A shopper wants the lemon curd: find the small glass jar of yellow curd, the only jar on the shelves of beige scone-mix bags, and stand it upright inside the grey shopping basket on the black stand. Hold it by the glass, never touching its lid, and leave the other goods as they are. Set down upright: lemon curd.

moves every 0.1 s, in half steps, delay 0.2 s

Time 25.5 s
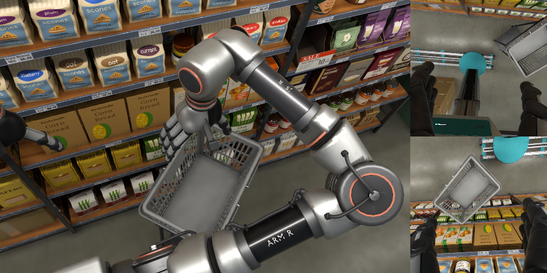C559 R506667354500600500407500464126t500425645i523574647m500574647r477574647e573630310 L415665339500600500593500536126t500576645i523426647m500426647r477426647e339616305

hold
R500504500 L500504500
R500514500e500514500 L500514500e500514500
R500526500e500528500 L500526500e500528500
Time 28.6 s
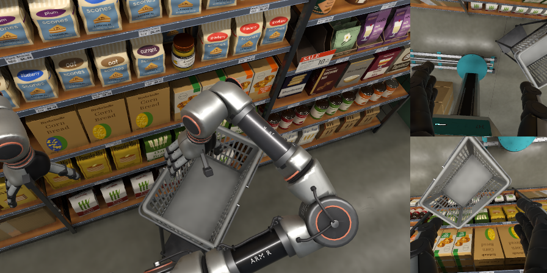C559 R506705366494599513407499464109t500435646i523562647m500562647r477562647e574672311 L415703339500600500593500536126t500576645i523426647m500426647r477426647e339653305

R503504594536500514500t500506500i500495500m500495500r500495500
R503504594536500514500t500501500
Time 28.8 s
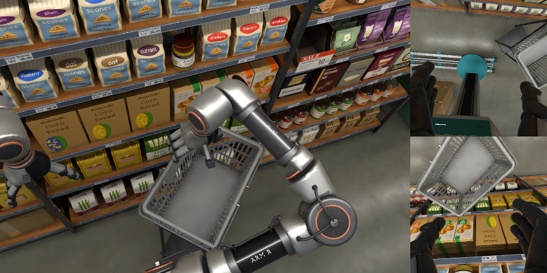C559 R507706379489595528407499464097t500440645i523555646m500555646r477555646e575675312 L415703339500600500593500536126t500576645i523426647m500426647r477426647e339653305

R505506593535500512500t500507501i500492500m500492500r500492500
R504506595535500512500t500501499i500499500m500499500r500499500
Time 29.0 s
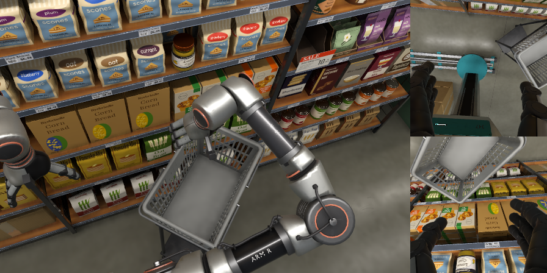C559 R507706387485592537407499464095t500442645i523554647m500554647r477554647e576679314 L415703339500600500593500536126t500576645i523426647m500426647r477426647e339653305

R504504595536500514500t500504500i500499500m500499500r500499500
R503506594536500514500t500501499i500502500m500502500r500502500
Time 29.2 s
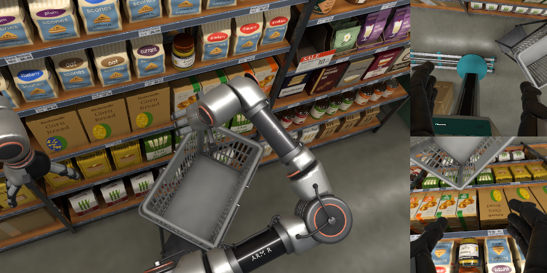C559 R508706397481586548407499464089t500444646i523550647m500550647r477550647e576682315 L415703339500600500593500536126t500576645i523426647m500426647r477426647e339653305

R502504592535500512500
R503504589533502513500
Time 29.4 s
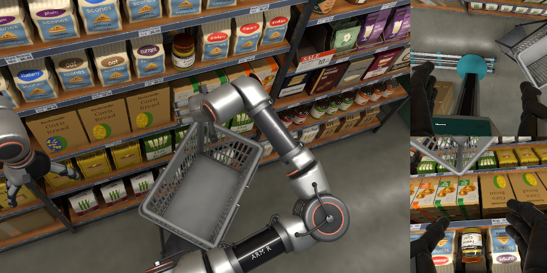C559 R508707408477578558407499464088t500445645i523551647m500551647r477551647e576686317 L415703339500600500593500536126t500576645i523426647m500426647r477426647e339653305

R502504575528500510500i500501500m500501500r500501500
R501504556522500506500
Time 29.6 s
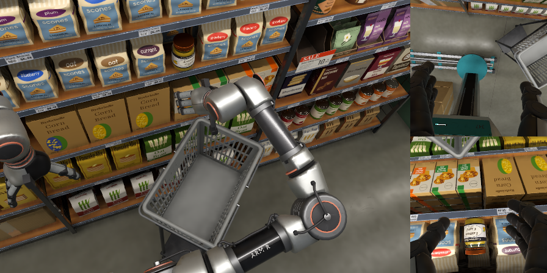C559 R508707418474570567407499464088t500445645i523552647m500552647r477552647e575686318 L415703339500600500593500536126t500576645i523426647m500426647r477426647e339653305

R499502530514500503500
R499500509505500502500
